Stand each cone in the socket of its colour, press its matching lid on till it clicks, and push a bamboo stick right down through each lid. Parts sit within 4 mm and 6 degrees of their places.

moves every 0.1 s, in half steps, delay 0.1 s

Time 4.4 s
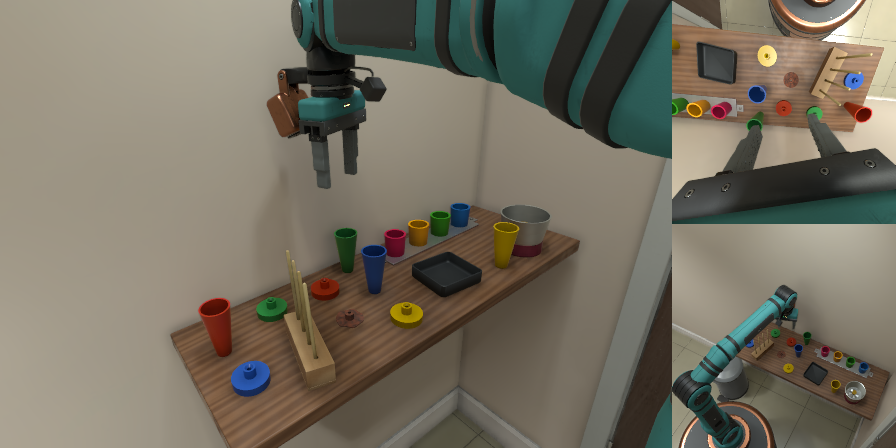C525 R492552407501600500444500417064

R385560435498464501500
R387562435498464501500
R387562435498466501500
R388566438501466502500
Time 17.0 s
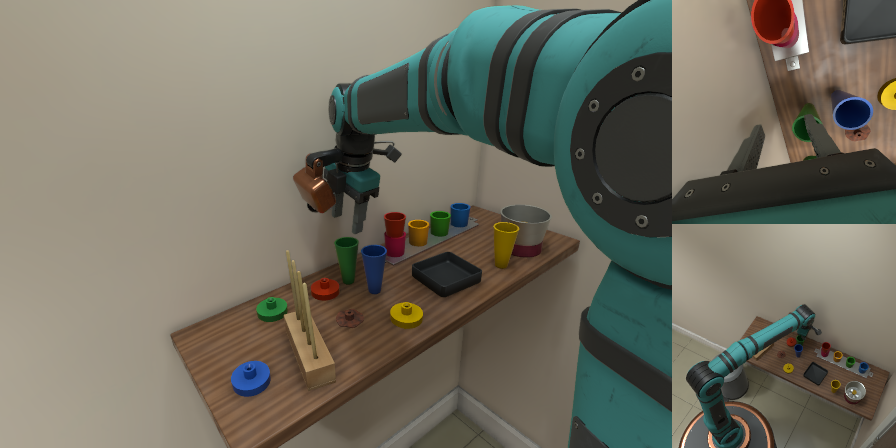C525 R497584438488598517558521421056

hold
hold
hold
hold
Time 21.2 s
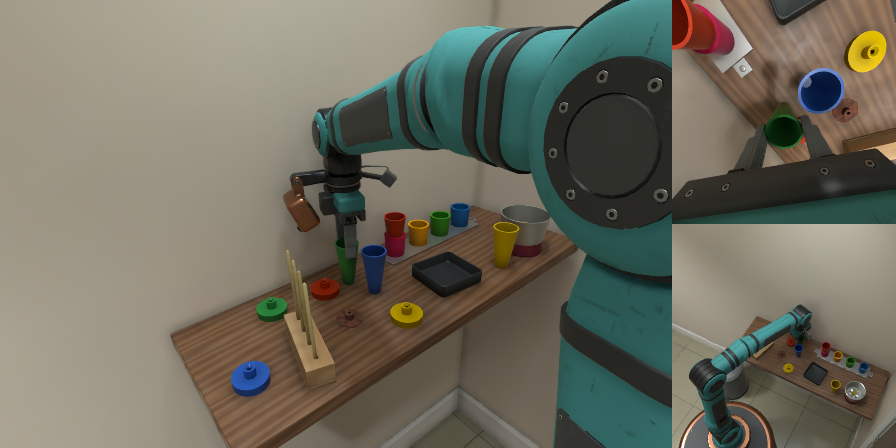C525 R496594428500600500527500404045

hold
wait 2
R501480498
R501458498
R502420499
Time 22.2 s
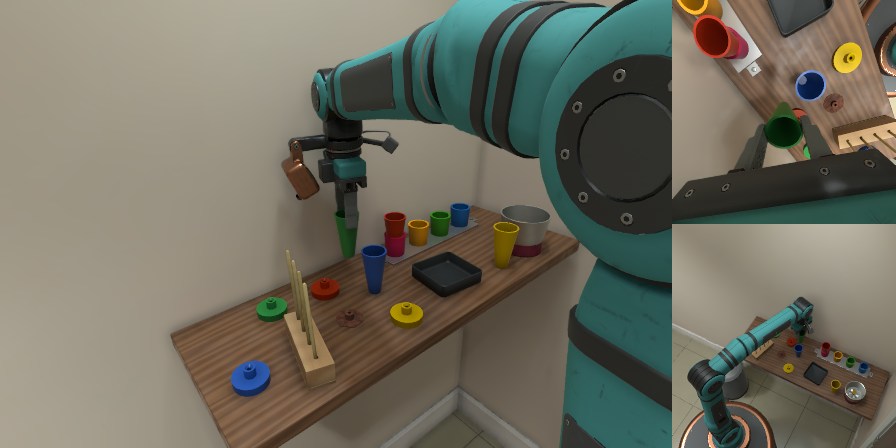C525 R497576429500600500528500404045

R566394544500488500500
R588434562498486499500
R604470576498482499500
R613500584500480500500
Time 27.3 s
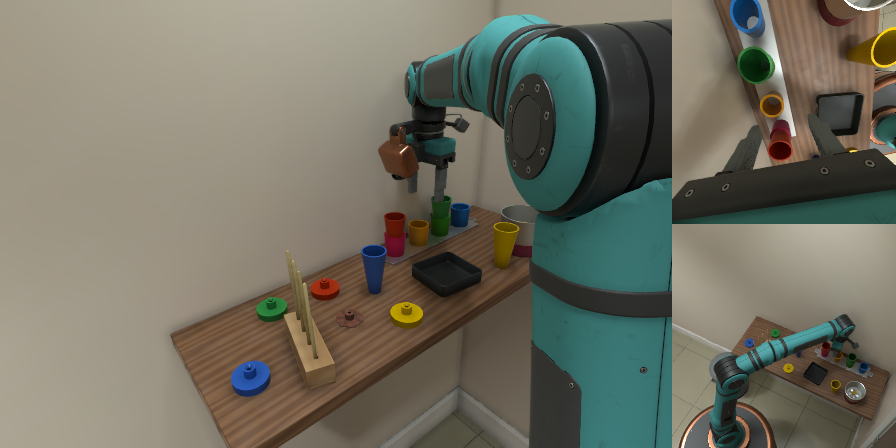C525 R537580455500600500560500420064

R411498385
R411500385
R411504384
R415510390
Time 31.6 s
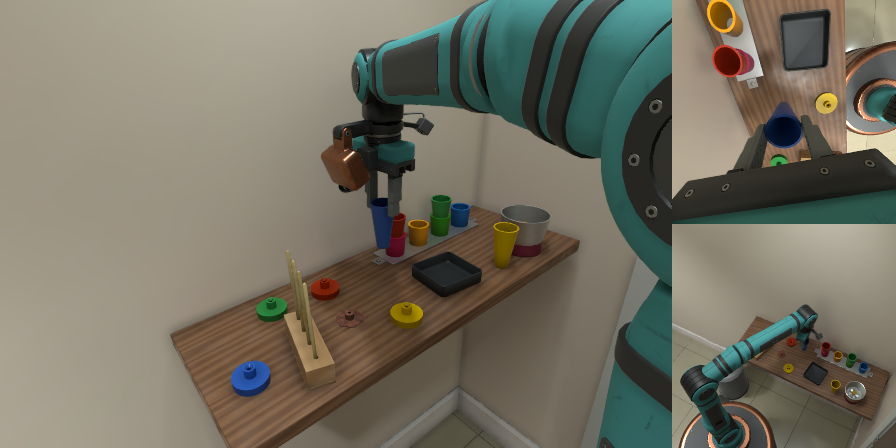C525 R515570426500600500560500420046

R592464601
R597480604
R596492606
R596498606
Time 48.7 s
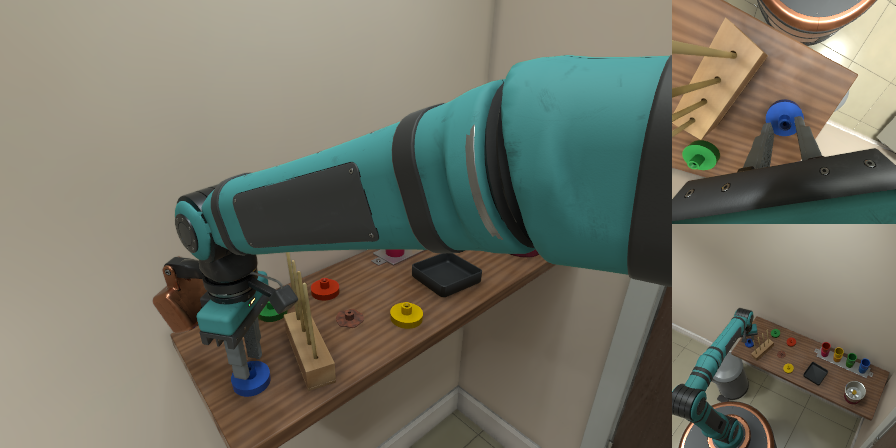C525 R458606365500600500473500404030

R502514499
R502506499500500500494
R502502499
R502500499500500500494
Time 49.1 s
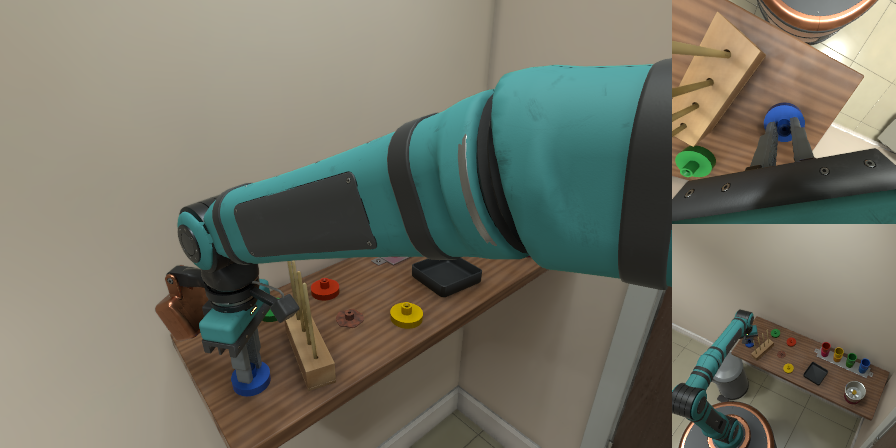C525 R458609365500600500473500404019

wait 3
R501498498500500500494
hold
hold
R502482499
R502460499
R502424499
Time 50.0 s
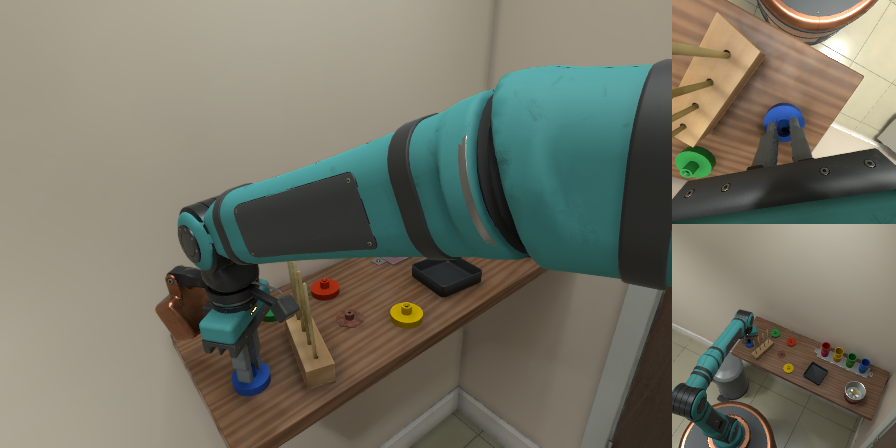C525 R458608365500600500473500404016

R502396501
R505374503
R508362506500498500500
R512358511
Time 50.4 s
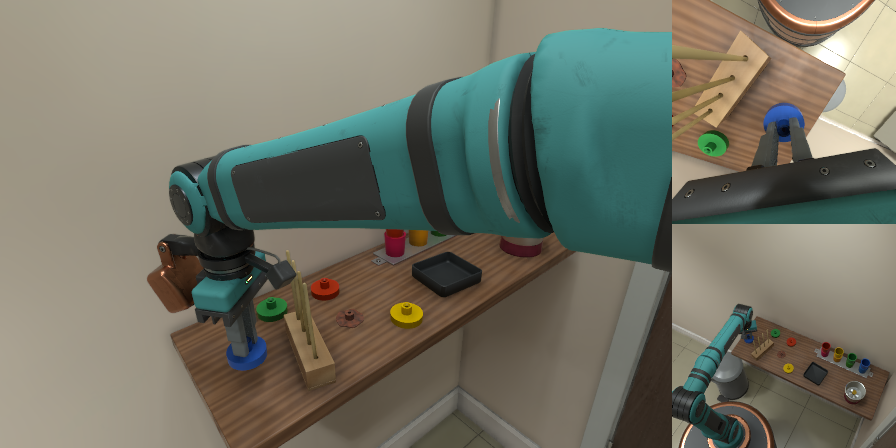C525 R459594365500600500473500404016

R517358516500496500500
R526362526500494500500
R537372538500492500500
R554398556500488500500
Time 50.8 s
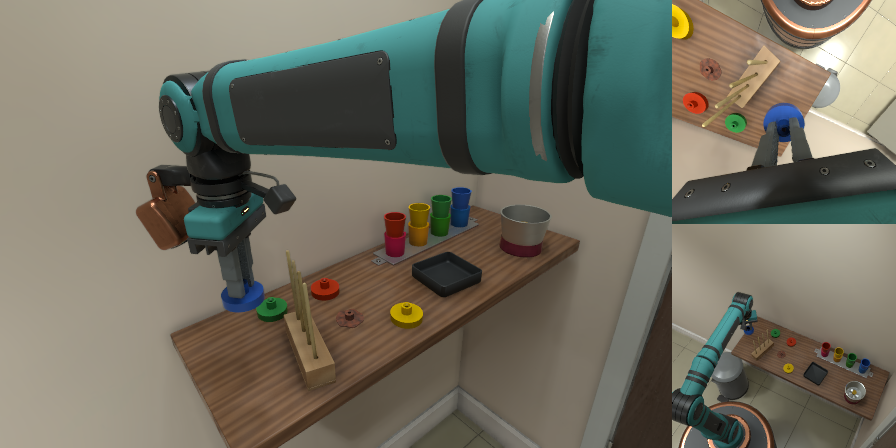C525 R461568369500600500475500403016

R569432571500484498500
R582470588500480498500
R590496598500478498500
R596512603502478500500
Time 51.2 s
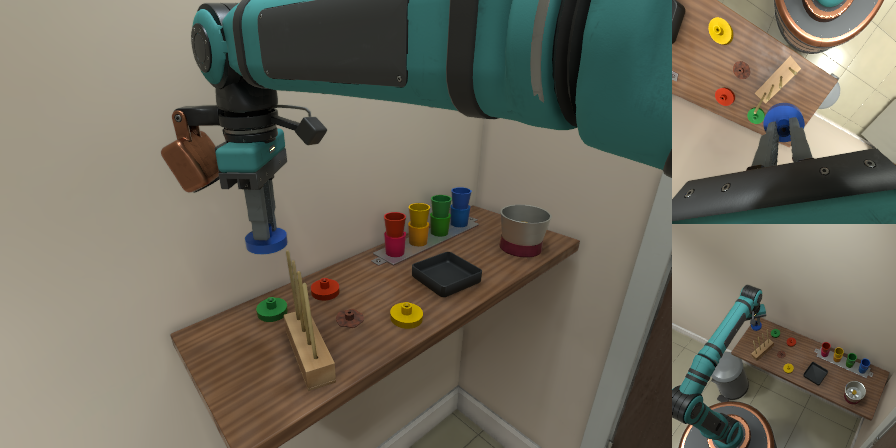C525 R472557381500600500484499401016

R598518605502478500500
R598520606502478498500
R599520606502476498500
R597520607502476498500
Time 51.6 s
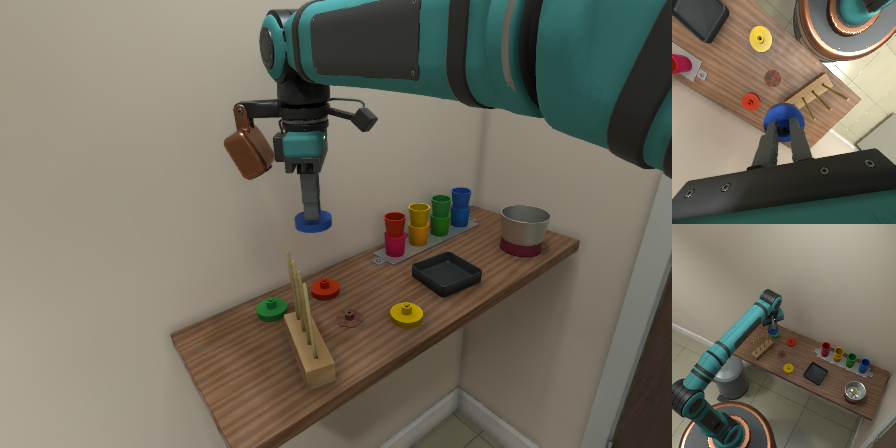C525 R488560398499600500497500400016

R598520604502476500500
R598520604500478498500
R599520603500478498500
R598520605500478498500
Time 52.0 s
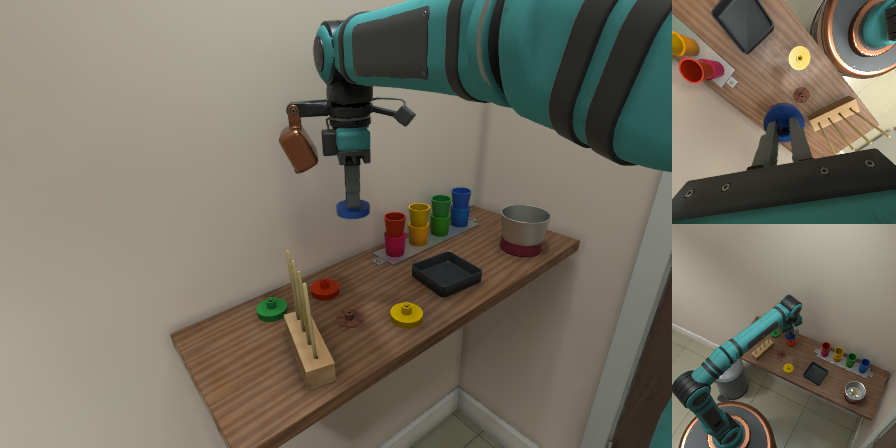C525 R502563413499600500508500400016

R599520604502476498500
R598518605502476498500
R597520605502476498500
R596520605500478498500
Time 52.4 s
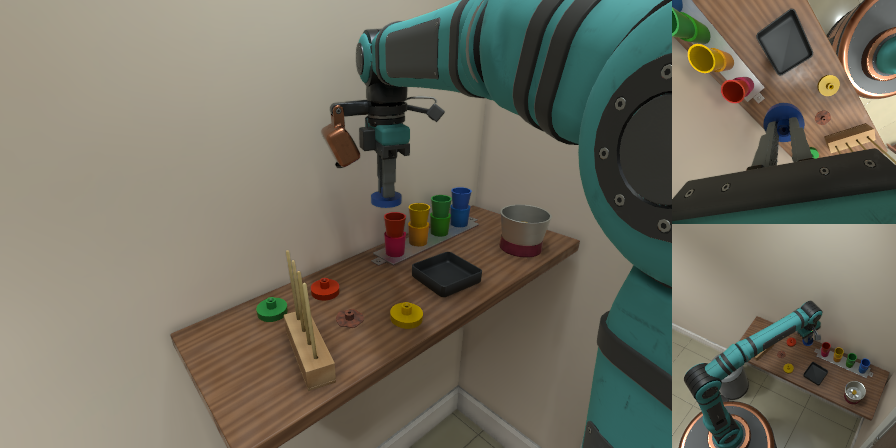C525 R518566431500600500522500402016

R597520603500478500500
R597518603500478500500
R597518603500478500500
R595518602503478499500
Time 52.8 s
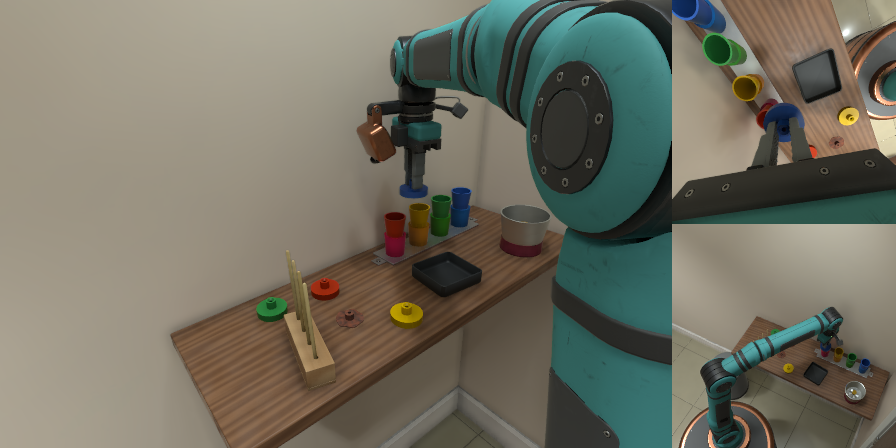C525 R534569448499600499534500406016

R595518602503478499500
R595520602503476499500
R595522603501476498500
R593528600501478498500
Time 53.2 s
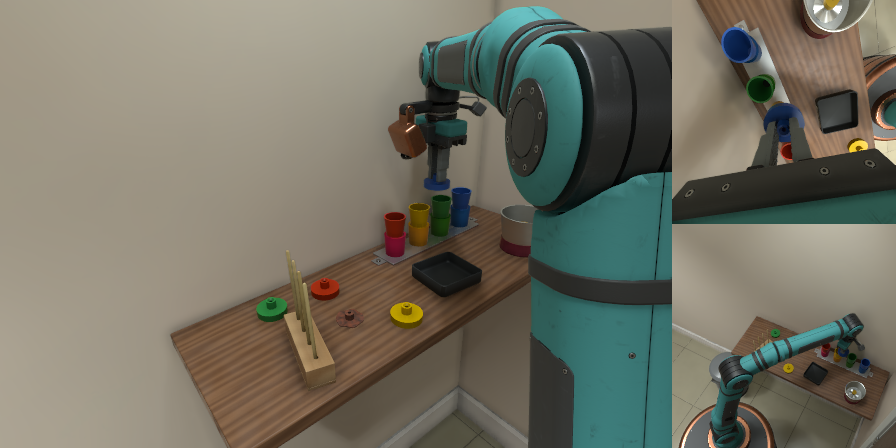C525 R551573468499600500548500412016

R589532594501480498500
R574534578501484498500
R556536560501486498500
R534530535
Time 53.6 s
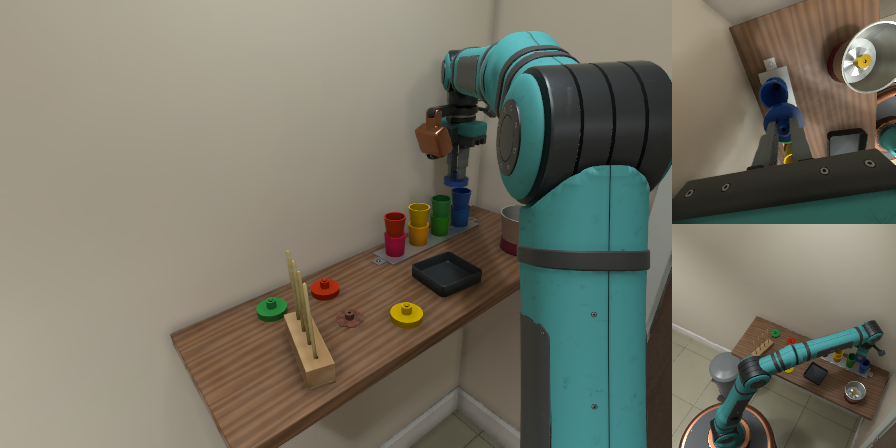C525 R564578482500600500556500417016

R517524517
R505514504
hold
hold
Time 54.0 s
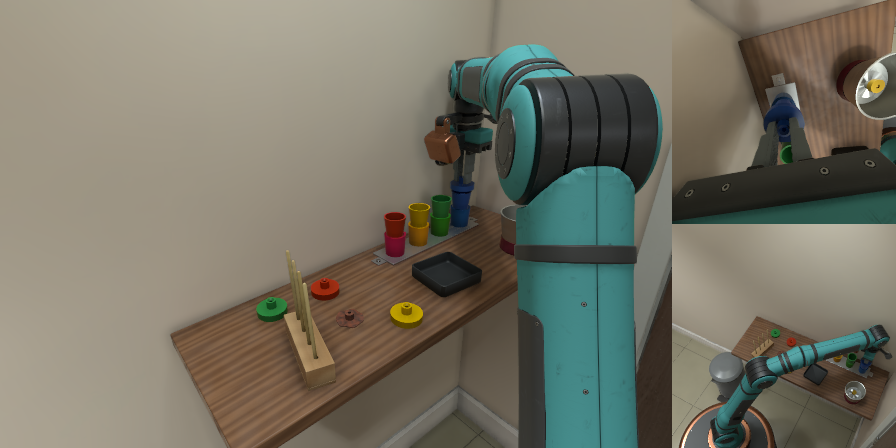C525 R569583487500600500559500419016

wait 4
R498496496
hold
hold
hold
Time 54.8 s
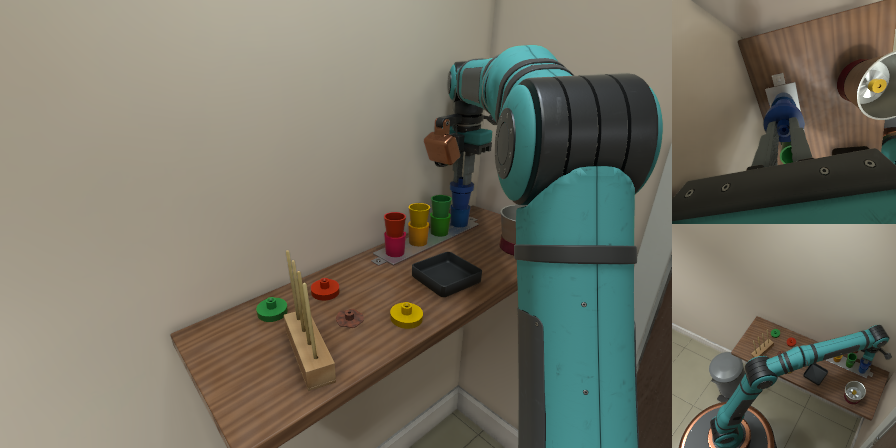C525 R568583487500600500559500419016

hold
R501502498
R501506498
R501512498
R500516497
R500522497
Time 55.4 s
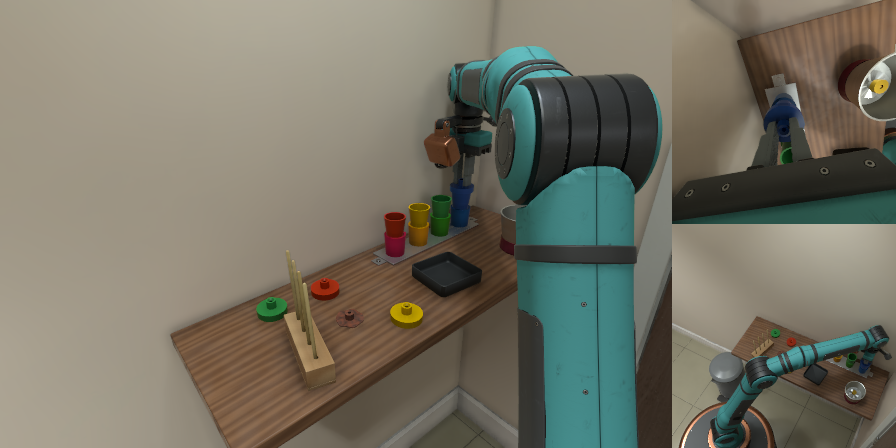C525 R569585487500600500559500419016

R500526497
R500530497
R500534497
R500538497499498502500
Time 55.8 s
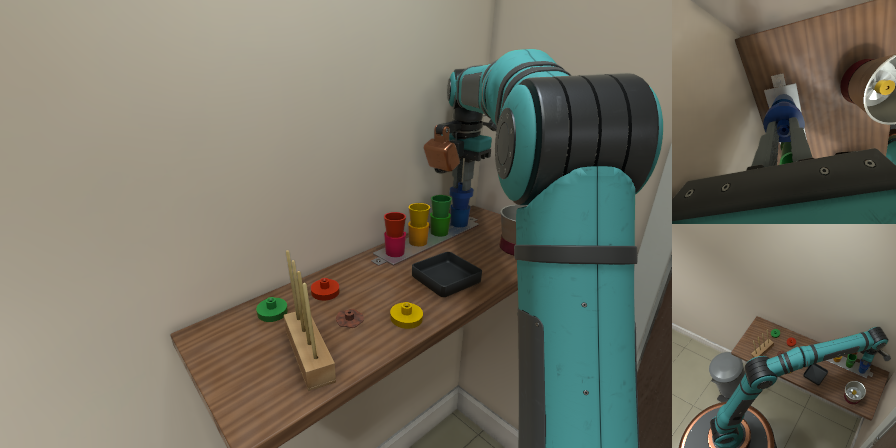C525 R568587487500600501559500419017

R501538498
hold
hold
R500518497497500500512
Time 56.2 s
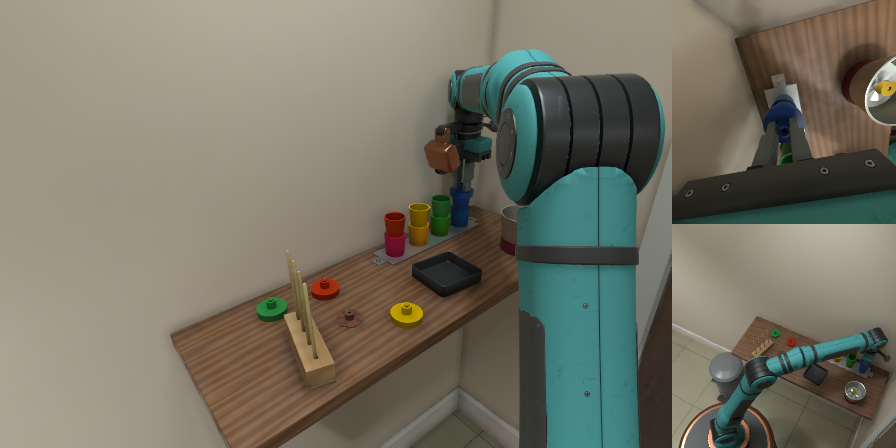C525 R569588487500600501560501420017

R500498497
R500494497
hold
hold
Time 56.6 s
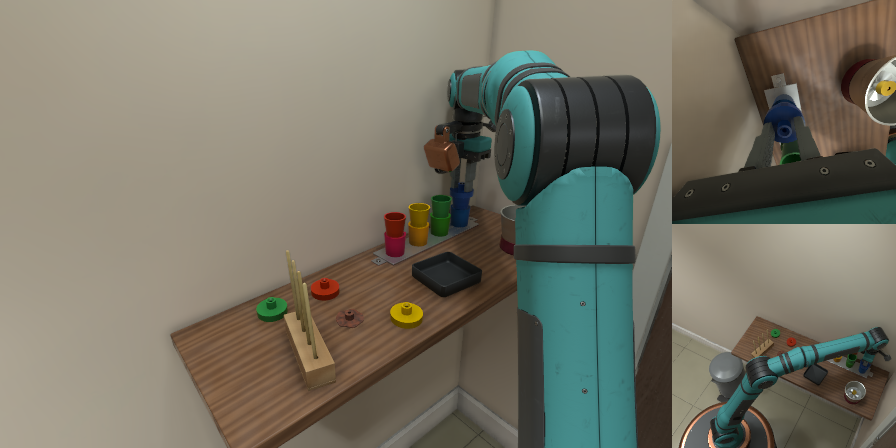C525 R568588487500600499560500420028

hold
hold
hold
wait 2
R500480497
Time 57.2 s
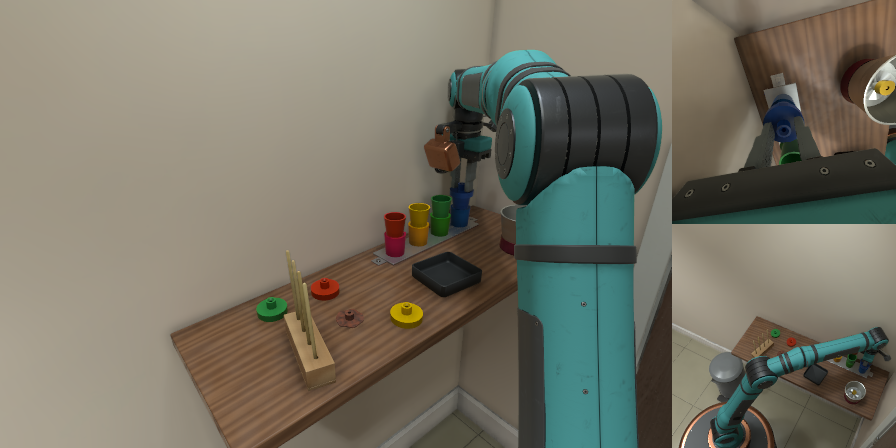C525 R569587487500600500560500420029

R498464493
R487446473
R474442448500500500503
R458452416
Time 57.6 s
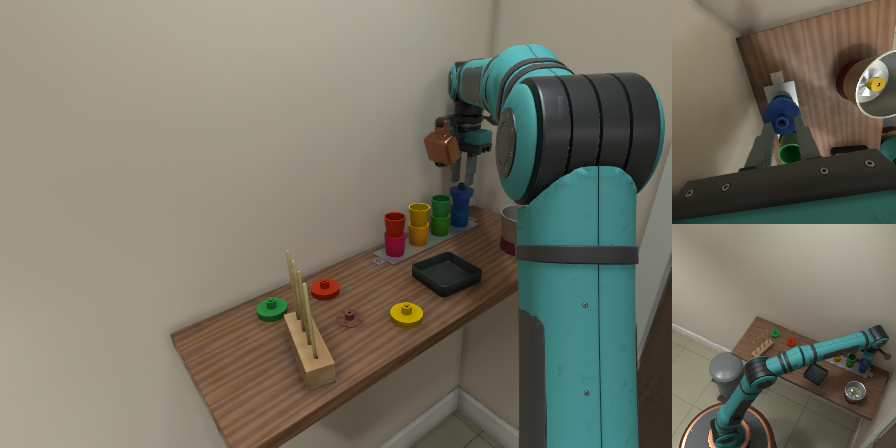C525 R568582485500600499560500420029

R444472394
R438494382
R436508378
R435518377
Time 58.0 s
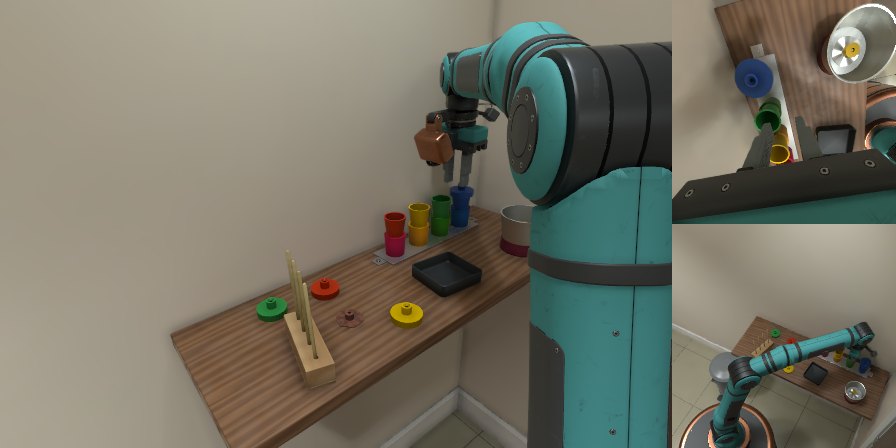C525 R557578466500600500560500420032

R437524376500500500500
R437526376
R436528378
R436528378
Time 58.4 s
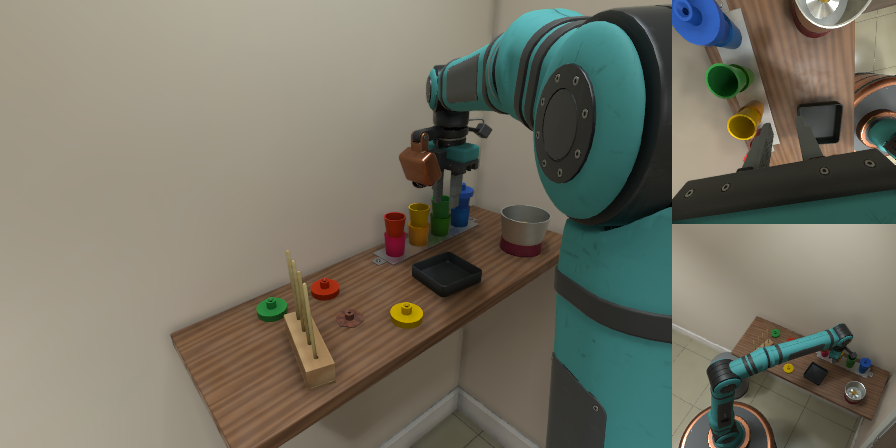C525 R547583446500600500560500420032

R436528378
R437528376
R436528378
R436530378
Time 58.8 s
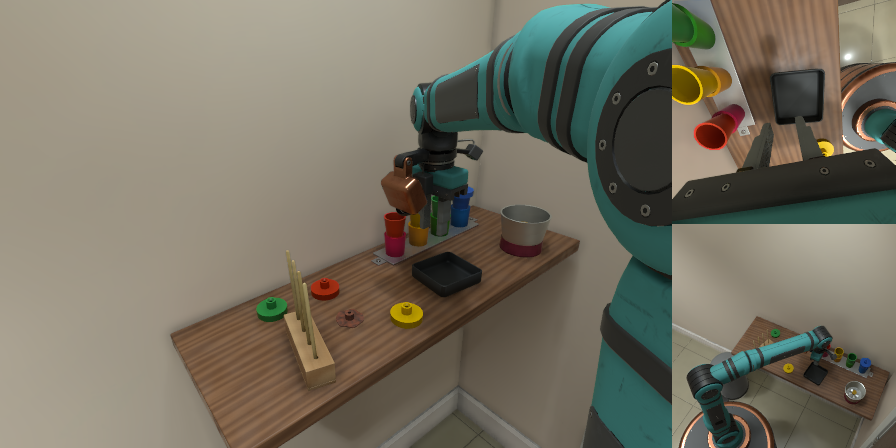C525 R536588426500600500560500420032

R438532379
R438538382
R443540388
R452542407
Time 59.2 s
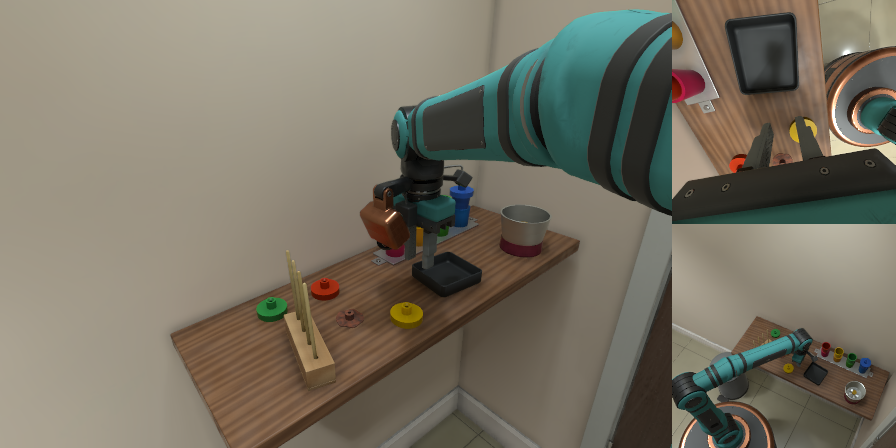C525 R527594409500600500560500420032

R464540431
R478534456
R488524476
R494514488
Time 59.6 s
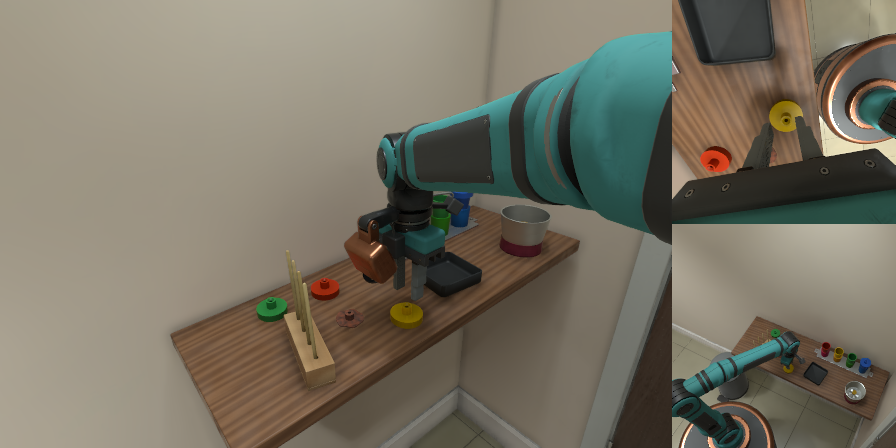C525 R521601398500600500560500420032

hold
hold
R501498498
hold
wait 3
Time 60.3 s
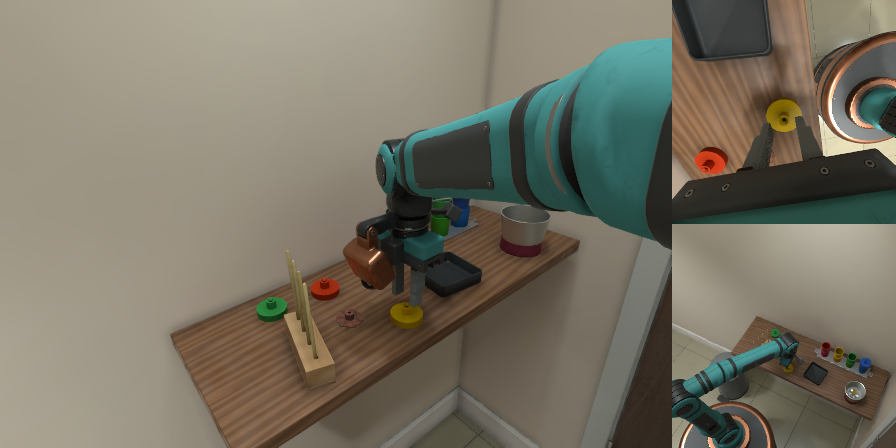C525 R521602397500600500560500420032

R501498498
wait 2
R501506498
R501514498
R501524498
R500530497
R500528497
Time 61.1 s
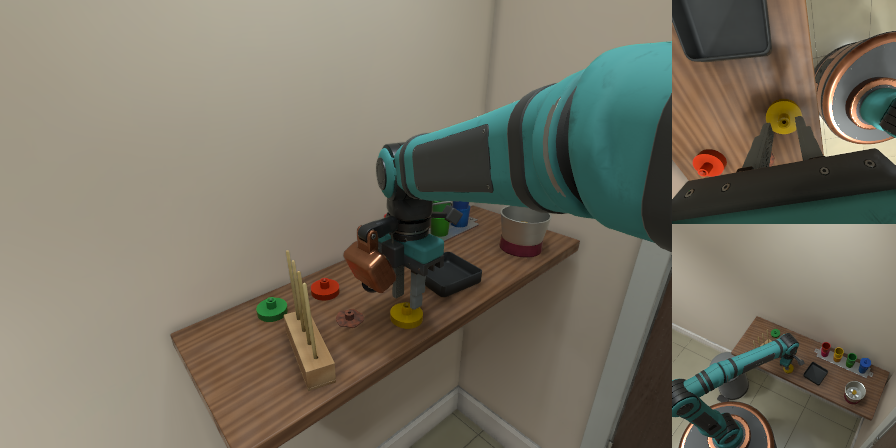C525 R521604397500600500560500420032

R500522497500500500494
R501514498
R501508498502500501494
hold
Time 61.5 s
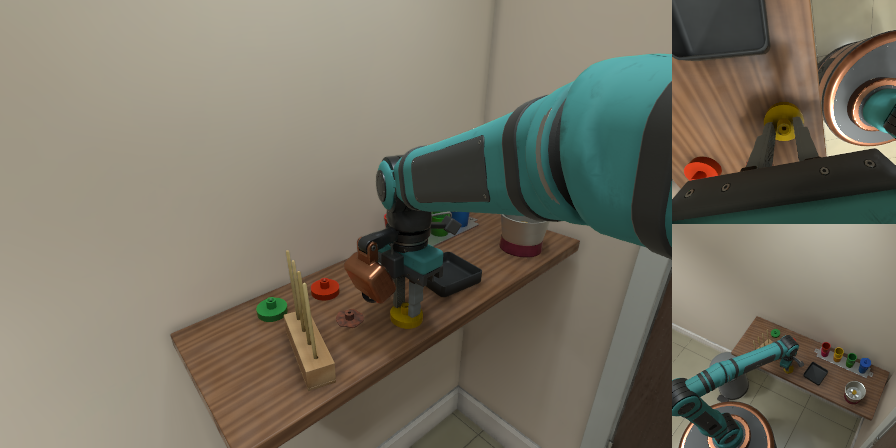C525 R521609397500600500560500420019

R500498497500500500494
hold
R500498497500500500494
R501498498
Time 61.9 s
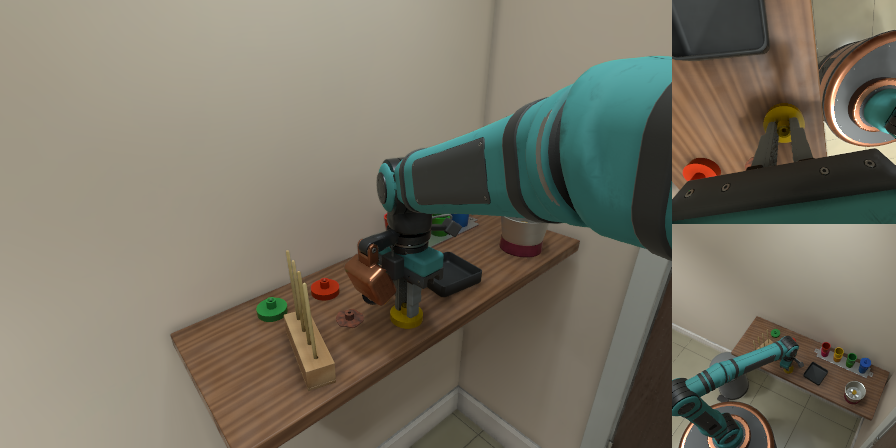C525 R521609397500600500560500420017

hold
R501490498
R500474500
R502450507
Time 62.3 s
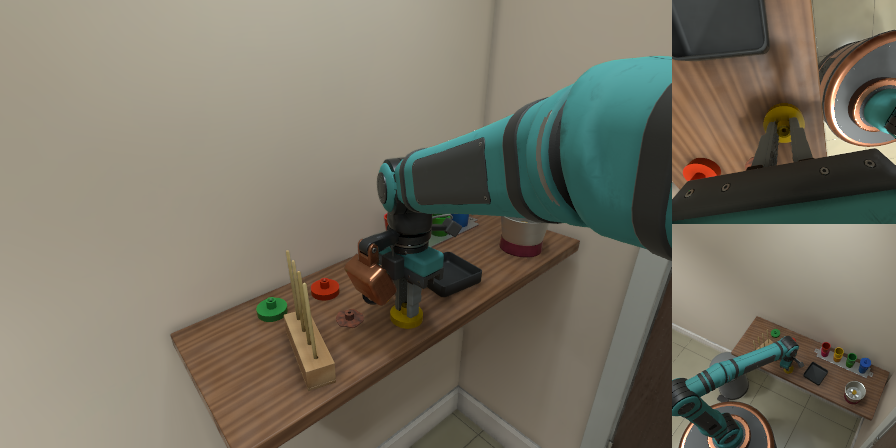C525 R521608397500600500560500420017

R506424522
R512408544
R518404566
R524412585
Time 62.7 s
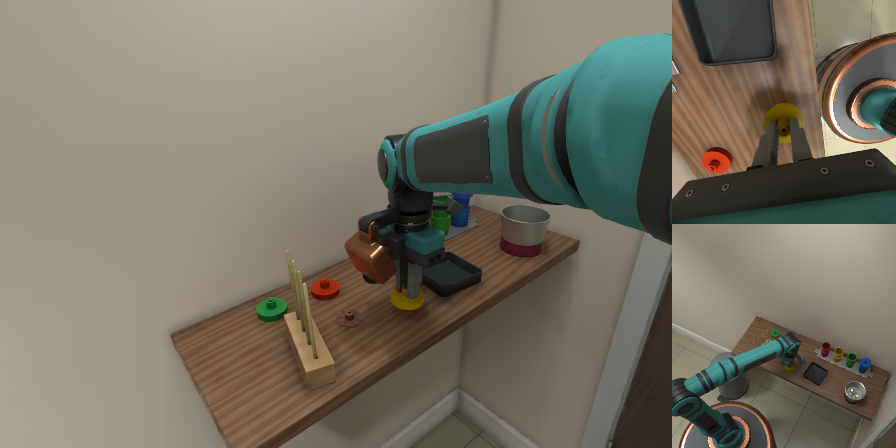C525 R522599400500600500560500420017

R529424601
R531440613
R534452619
R533460624
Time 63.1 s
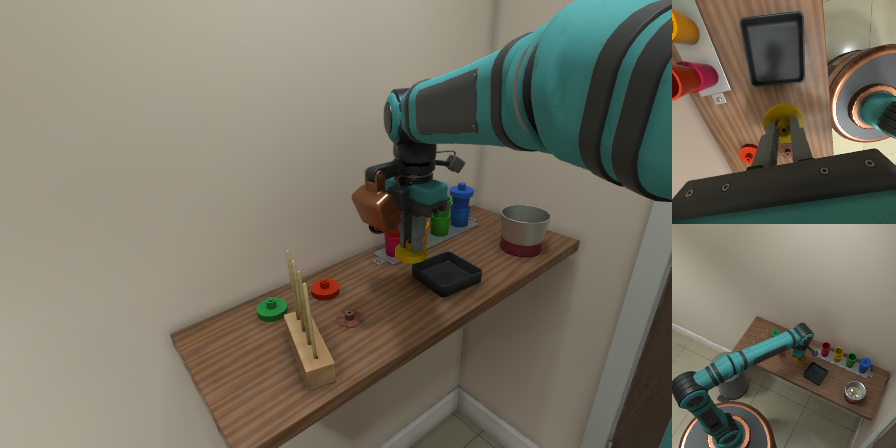C525 R526584419499600500560500420017

R534468625
R533474627
R533478627
R533486624
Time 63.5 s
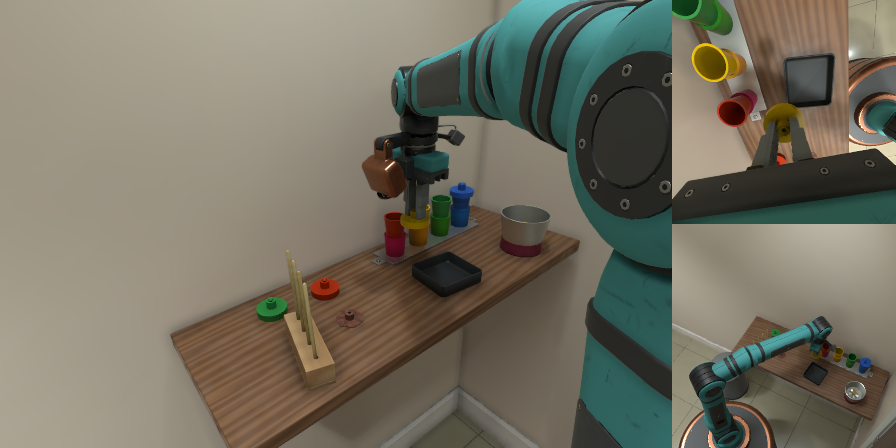C525 R531580437499600499560500420017

R532494621
R529506606
R524518582
R514524552
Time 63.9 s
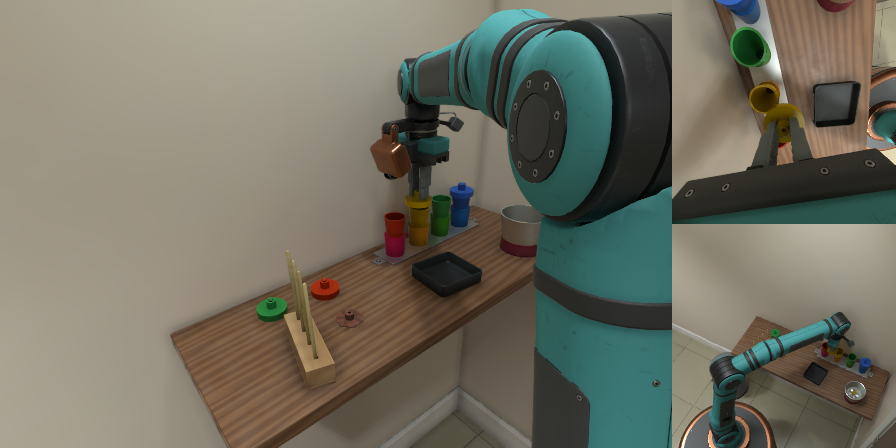C525 R537579458499600499560500420017

R507524528
R503518510
hold
hold
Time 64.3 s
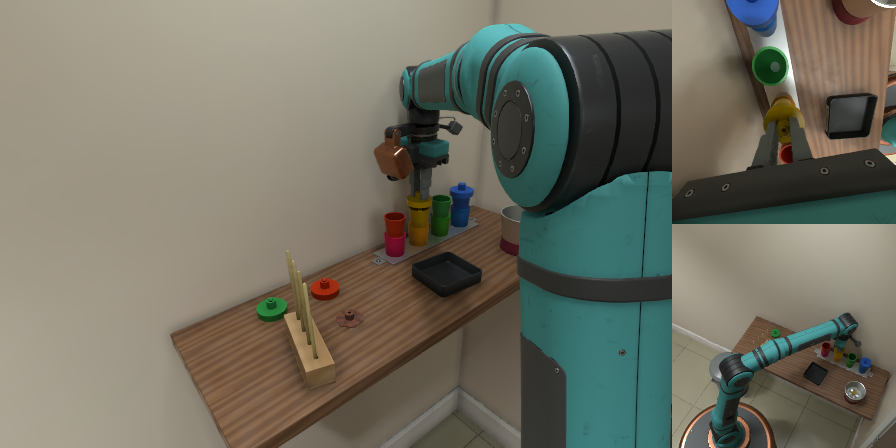C525 R539583465500600500560500420017

hold
hold
R500502497
R498508499
R498514499
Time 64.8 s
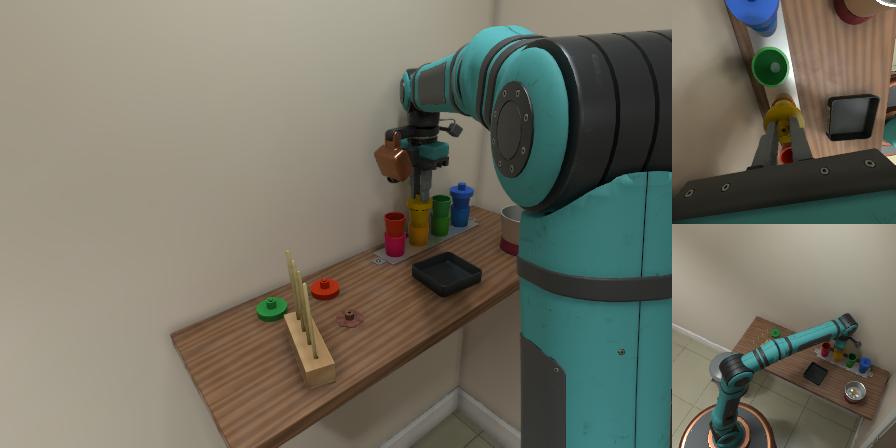C525 R539584465500600500560500420017

R500518497
R500522497
R500528497
R501530498
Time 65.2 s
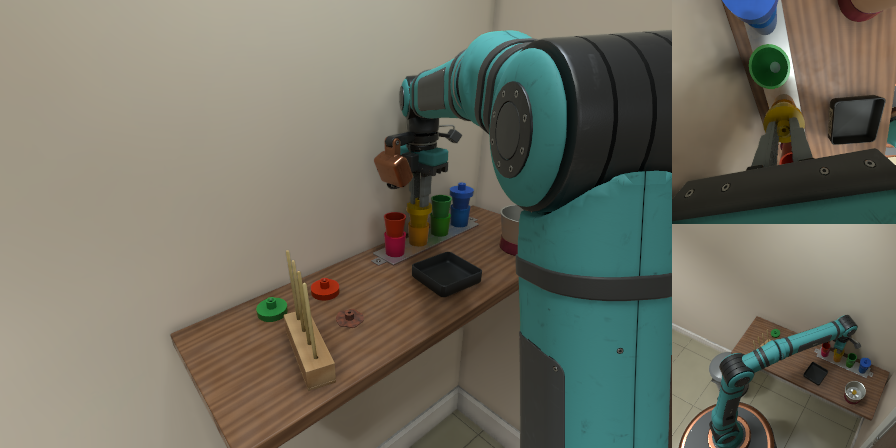C525 R538587465500600500560500420017

R501538498
R501540498
R500544500
hold
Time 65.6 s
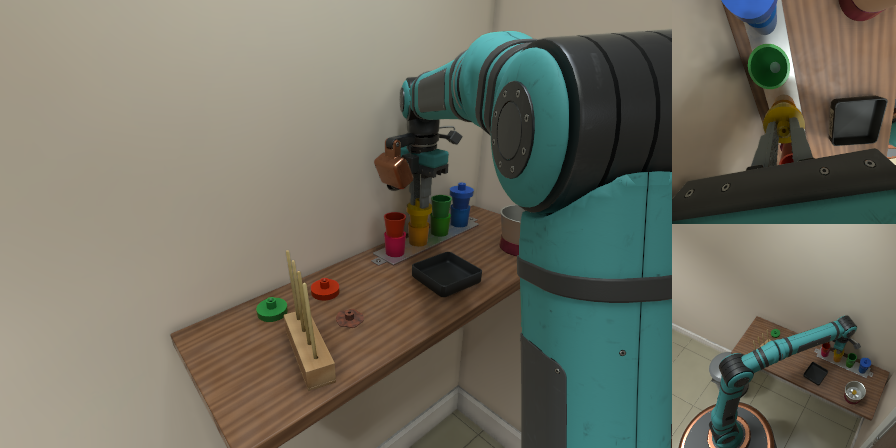C525 R538588465500600501559501420017

hold
hold
R501522498500500500512
R501500498
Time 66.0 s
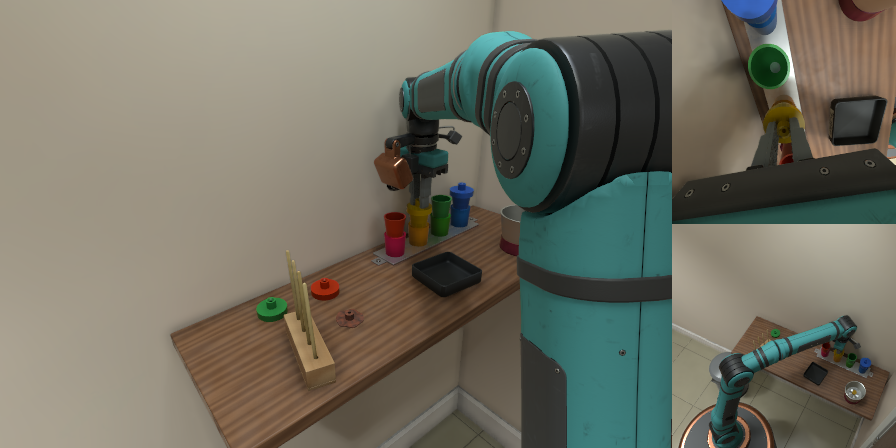C525 R538588465500600501560500420017

R501496498
hold
R501496496500500500500
hold
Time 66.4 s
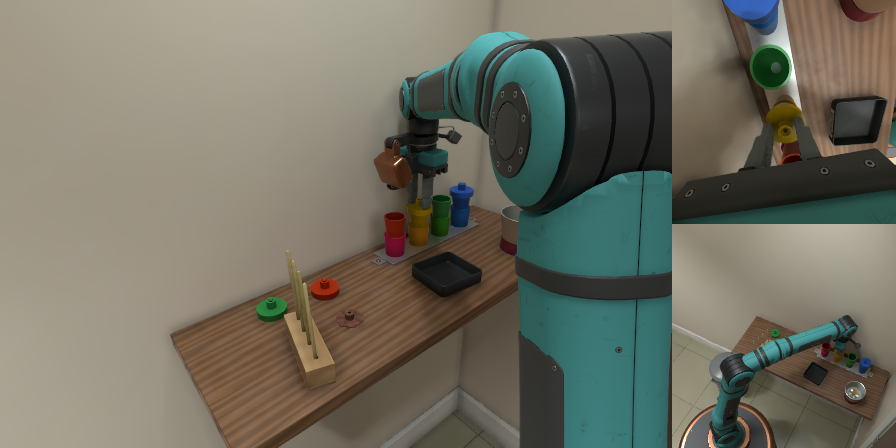C525 R538588465500600500560500420029

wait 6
R500496497
hold
hold
R498478496
R496460492
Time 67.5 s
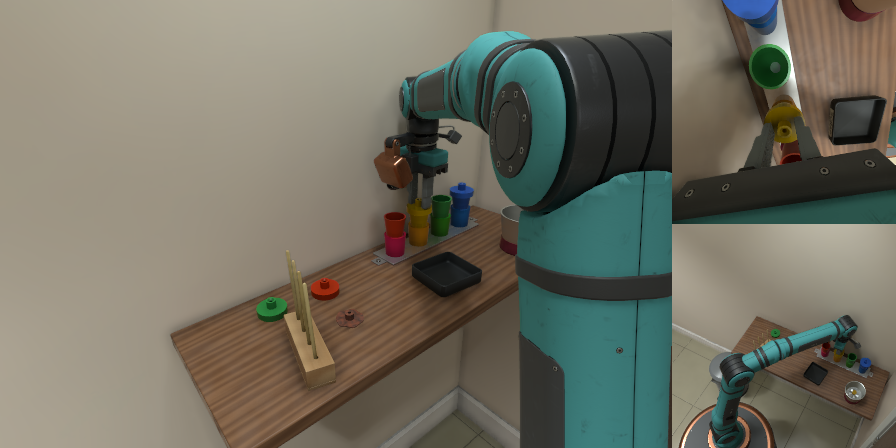C525 R538587465500600500560500420029

R478442476
R458440456500500500503
R428458432
R409482415
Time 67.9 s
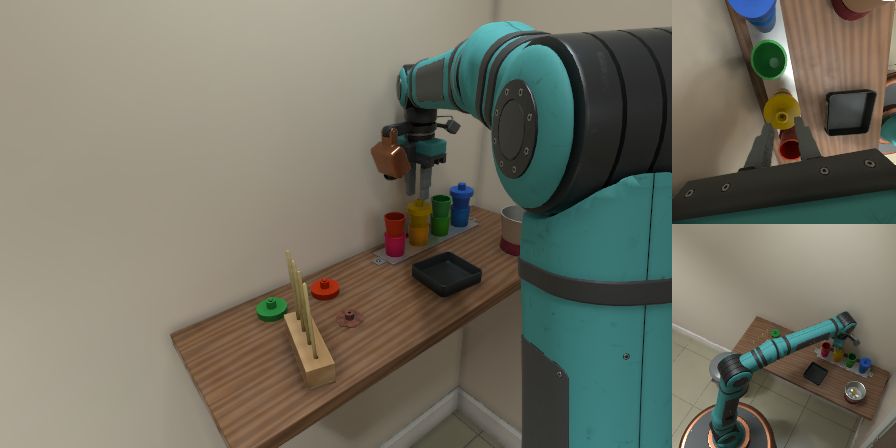C525 R536580462500600500560500420029

R399508405
R394526404
R393538406
R393544409
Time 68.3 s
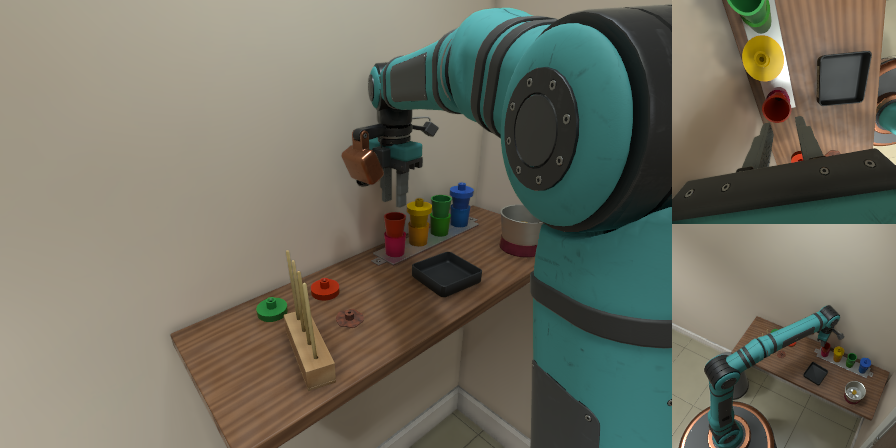C525 R518581446500600500559500420032

R393548409
R394552412
R394554414
R397558421
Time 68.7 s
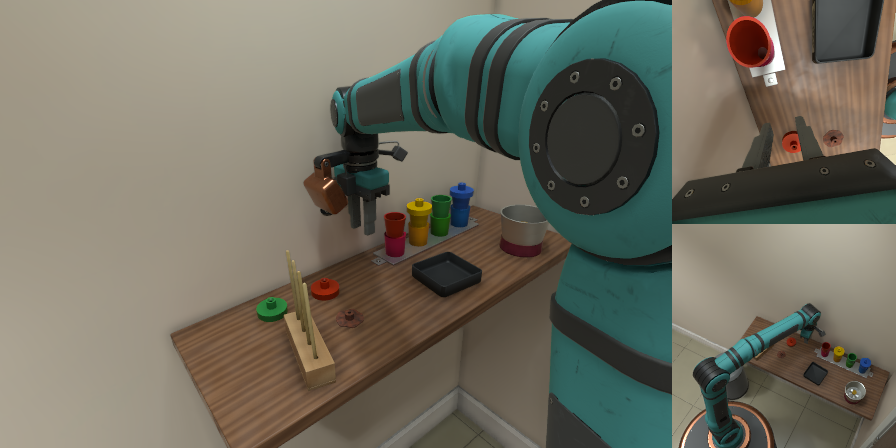C525 R502588434500600500559500420032

R414556434
R434552448
R459542467
R476530482
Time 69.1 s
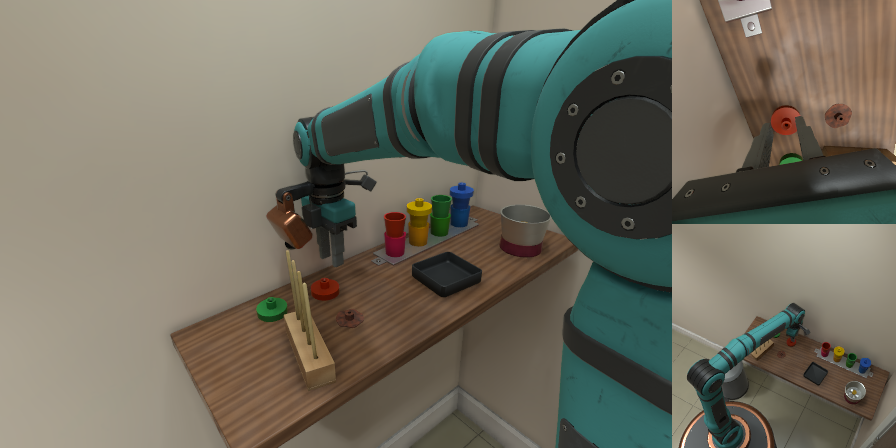C525 R487598422500600500559500420032

R490516493
R495506496
hold
hold
